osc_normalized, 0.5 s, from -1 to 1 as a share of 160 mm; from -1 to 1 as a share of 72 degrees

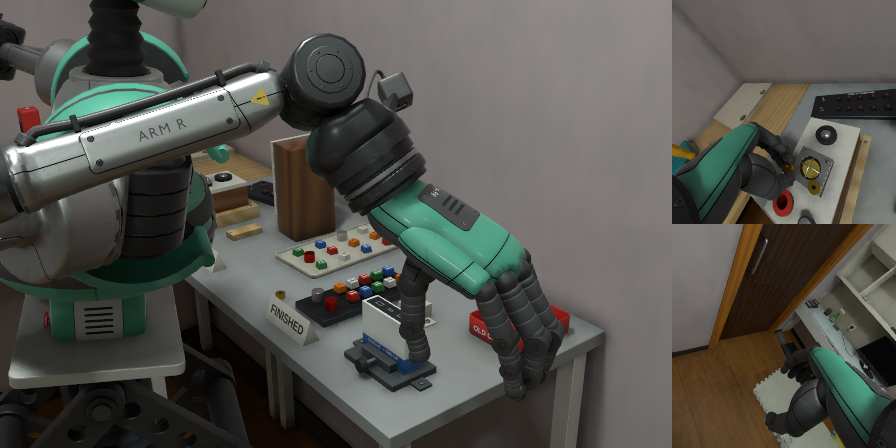R 261 -479 343, 1 -1 -100, 77 -63 1, 60, tips 15 9 124, 21 84 125, 4 84 125, -12 85 122, -27 87 109. L 136 719 134, 12 -4 -99, -30 -95 0, 8, tips 15 -34 124, 24 -56 126, 6 -58 125, -10 -43 56, -22 -42 51. Base. Camera 50 -907 645, 24 89 -39, 96 -27 -3

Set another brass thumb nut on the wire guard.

[0.000, 0.000, 0.000, 0.000, 0.000, 0.000, -0.26, 0.000, 0.000, 0.000, 0.000, 0.000, 0.000, 0.000, 0.000, 0.000, 0.000, 0.000, 0.000, 0.000, 0.000, 0.000, -0.010, -0.001, -0.042, 0.003, 0.002, 0.000, 1.00, 0.000, 0.000, 0.000, 0.000, 0.000, 0.000, 0.000, 0.000, 0.000, 0.000, 0.000, 0.000, 0.000, 0.000, 0.000, 0.000, 0.000, 0.000]
